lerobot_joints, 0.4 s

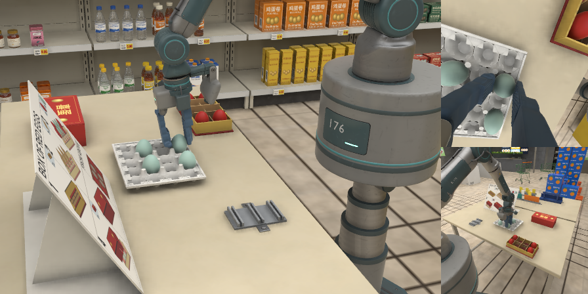R joints 26 49 99 -1 39 -92, 506 -237 47, -13 5 -99, -91 39 14, 38. Torso joints 256. Base. Camera 1330 829 673, -60 -67 -43, -76 65 2
{"j1.pos": 26.3, "j2.pos": 49.4, "j3.pos": 99.5, "j4.pos": -0.9, "j5.pos": 38.7, "j6.pos": -92.2, "grip.pos": 42, "t1.pos": 255.7, "forward.pos": 0.0, "left.pos": 0.0, "turn_left.pos": 0.0}

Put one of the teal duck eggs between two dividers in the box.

{"j1.pos": 27.2, "j2.pos": 43.6, "j3.pos": 101.5, "j4.pos": -1.0, "j5.pos": 42.5, "j6.pos": -93.1, "grip.pos": 35, "t1.pos": 255.8, "forward.pos": 0.0, "left.pos": 0.0, "turn_left.pos": 0.0}
